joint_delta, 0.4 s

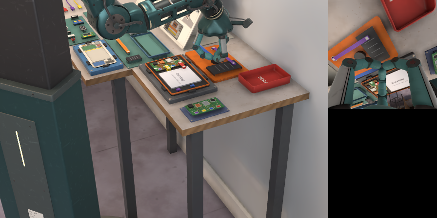R joints 38 10 89 19 -64 150, 430 -232 51, -1 0 -100, -98 18 1, 6, tips 0 -12 136, 9 5 135, -11 6 137. Torso joints 770. Base. Camera -898 -745 836, 74 38 -56, 44 -90 -4

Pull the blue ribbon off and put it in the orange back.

R496510418513573474494t500505496i494496495m508495494 B500500500
